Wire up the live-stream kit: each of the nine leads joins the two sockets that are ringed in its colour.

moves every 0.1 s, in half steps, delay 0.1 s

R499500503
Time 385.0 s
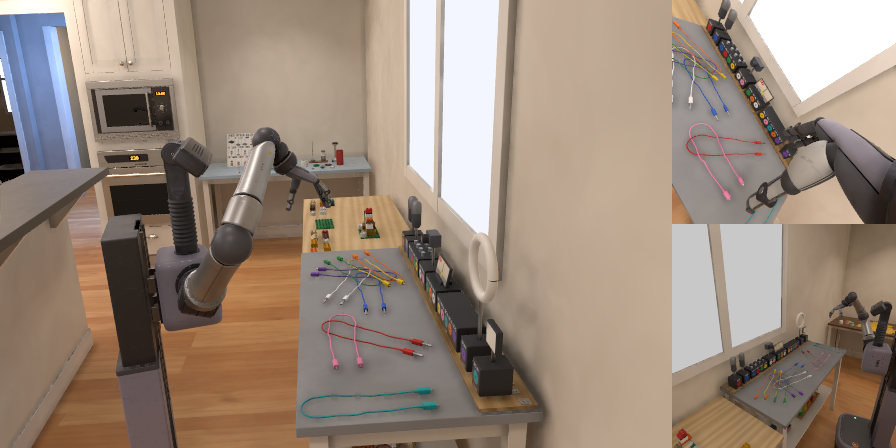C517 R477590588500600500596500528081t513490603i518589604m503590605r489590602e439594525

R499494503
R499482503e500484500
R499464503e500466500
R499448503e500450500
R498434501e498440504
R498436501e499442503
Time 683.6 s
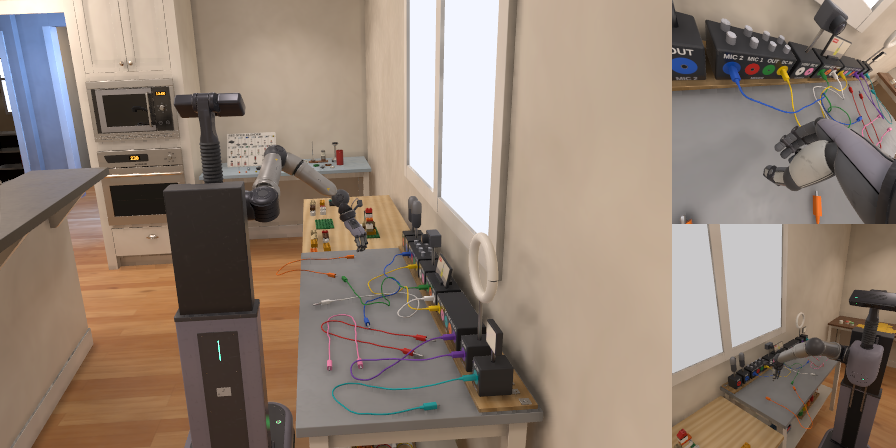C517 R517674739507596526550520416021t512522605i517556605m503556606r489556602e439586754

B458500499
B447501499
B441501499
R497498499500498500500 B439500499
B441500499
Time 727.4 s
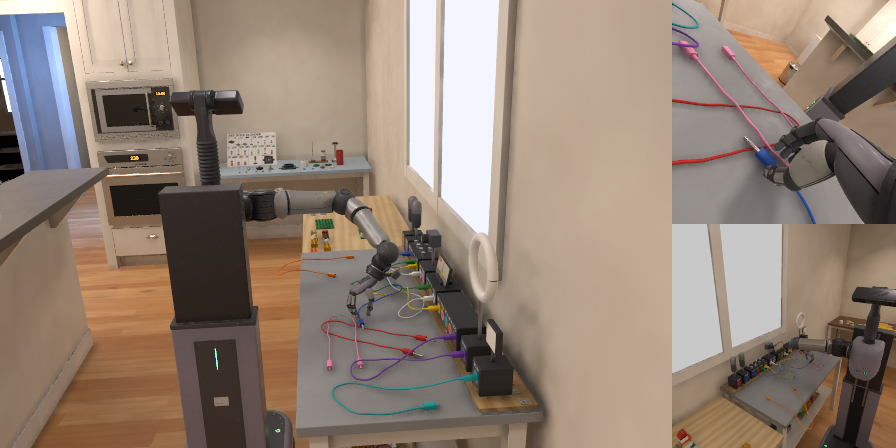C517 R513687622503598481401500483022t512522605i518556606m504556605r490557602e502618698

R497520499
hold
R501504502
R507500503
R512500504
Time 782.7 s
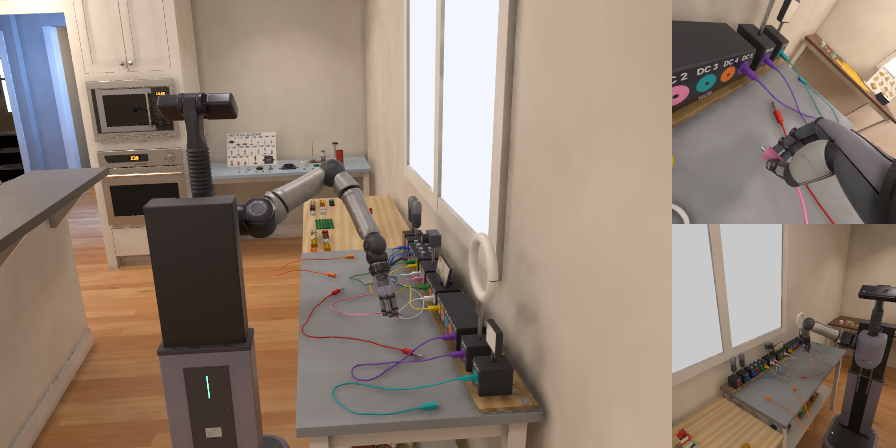C517 R535678606519598509501509400008t515530604i518550605m503550605r490544601e492586674

R503498505
R501498502500496500500
hold
R498498501
hold
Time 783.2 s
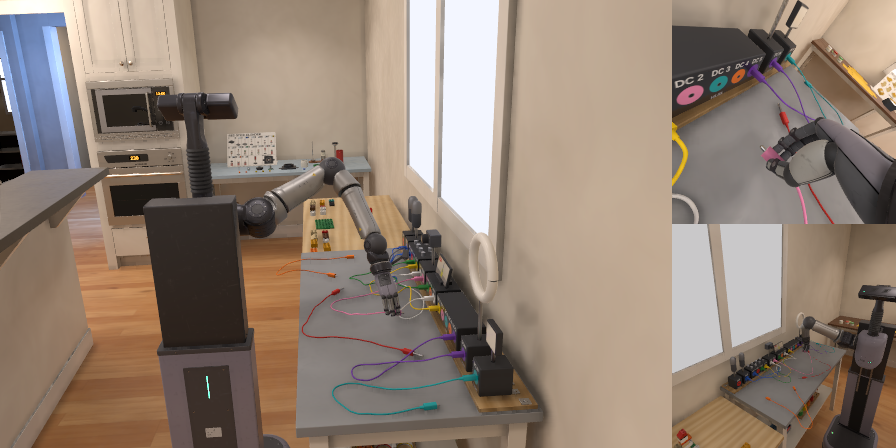C517 R536678607519598510505509401008t515530604i518550605m503550605r490544601e492585673

hold
R519502500501498497500
R542506500500494496500
R568510501500490493500
R584514503499488491500
R589514505501486490500
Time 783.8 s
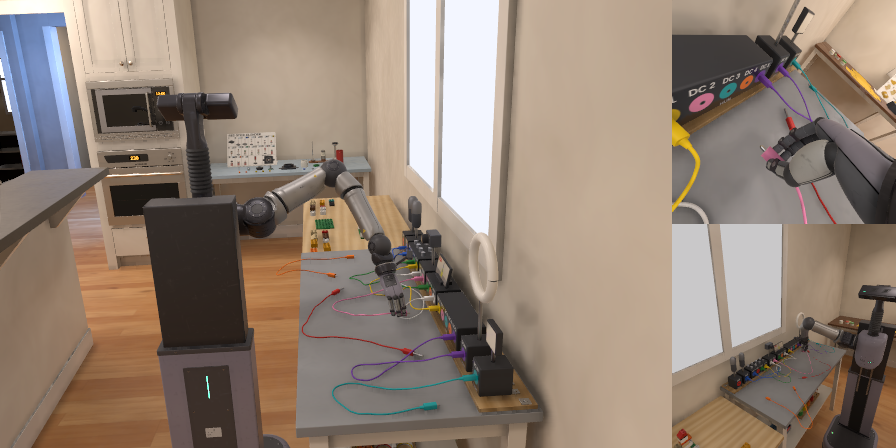C517 R544679607521597510509509401008t515530604i518550605m503550605r490544601e495589672

R589514505500486488500
R576510503499488491500
R562506502
R543500502
R527498502
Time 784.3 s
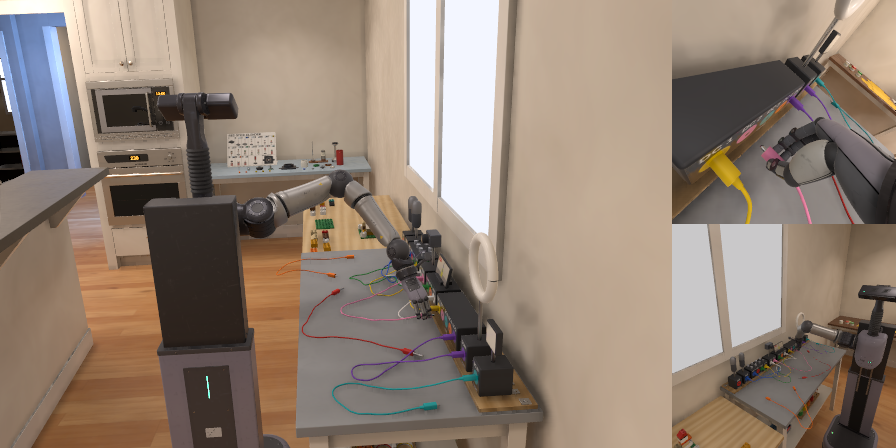C517 R561682608525596512517508402008t515530604i518550605m503550605r490544601e499597668

R514498501
hold
hold
hold
hold
R501496502502498499500
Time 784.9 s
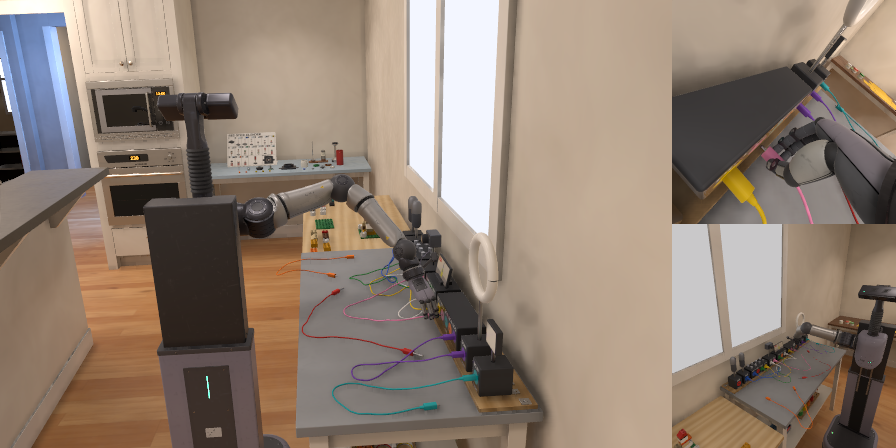C517 R564682608525596512517508402008t515530604i518550605m503550605r490544601e500598668

R504496502
R507496503
R509498504
R512498504
R513498506
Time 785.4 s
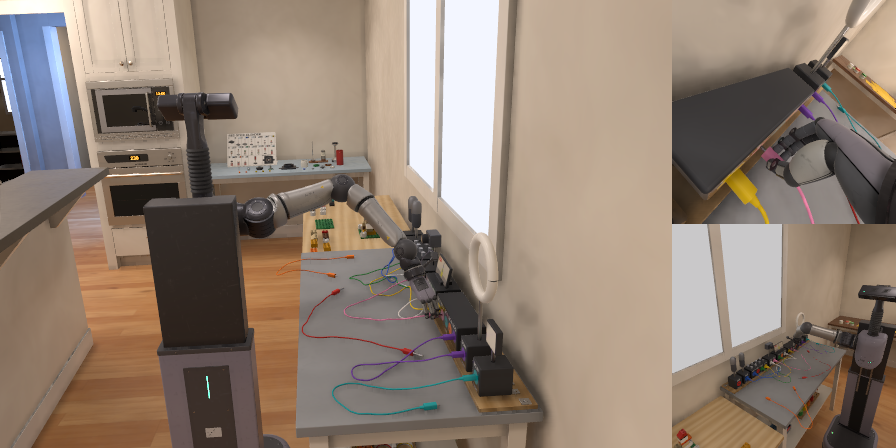C517 R565682608525596513518508402007t514530603i518550605m503550605r490544601e500599667

R516498507
R519498508
R520498509
R522498510
R525500511
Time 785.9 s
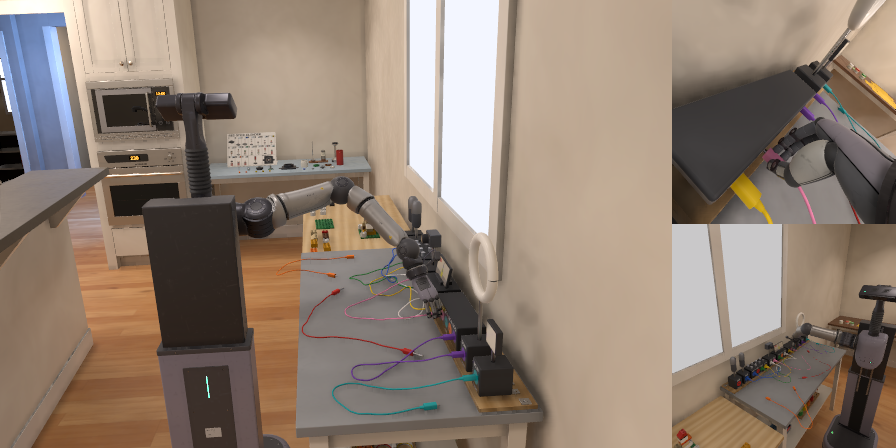C517 R566681609525596513517509402007t513530603i518550605m503550605r490544601e500601667

R526500512
R527502514
R525502515t504521491i499486495r501498499
R528502516t504516495i499490497m501495498
R532502518
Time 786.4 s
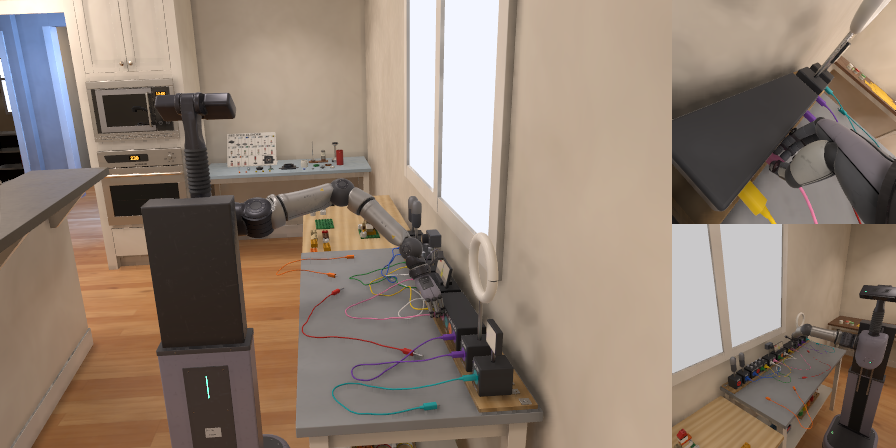C517 R568681609525596512517508402006t510531603i517549605m503550605r489545602e501603667

R536502521
R540504520t504510497i500494498m500496499r500498499
R505506504500498500500t504505498i501496499m500498499r500499500
R503506505
R503506505499498498500t503505499m500497499
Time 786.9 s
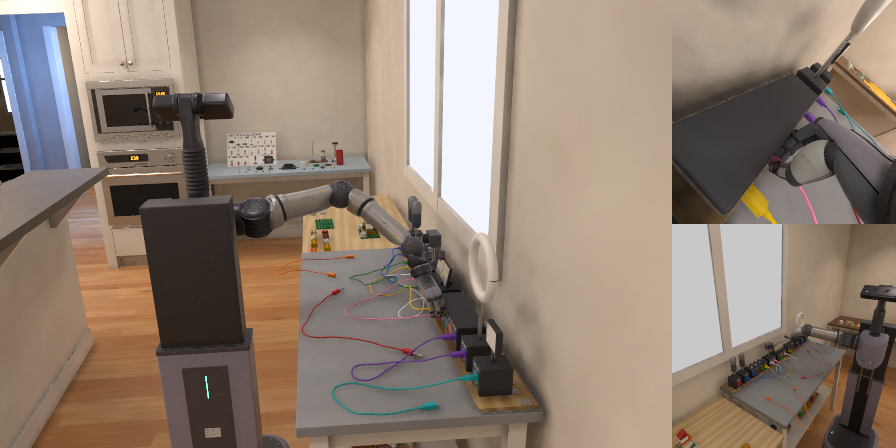C517 R569681609524596512516508402007t511530604i516548605m503551605r488547602e501603667

Rr501498499
Ri500497500m500499500
R508504509502498499500i500497499
R506504510502496499500t501504499i500498500r500499500
Rt500501500i500500499r500499500
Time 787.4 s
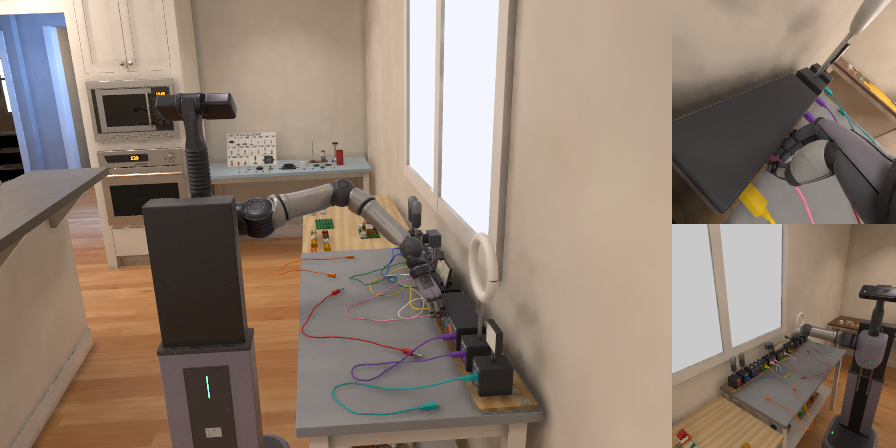C517 R569681609524596512517508402007t511529604i517548605m503550605r489547602e501602667

R506506510501498497500t500499500i500501500m500501500r500501500
R506504510t500497500i500502500m500502500r500502500
Rt500496500i500504500m500504500r500504500
R505502509t500495500i501506500m500505500r500506500
R499498505t501496500i501507501r500509499
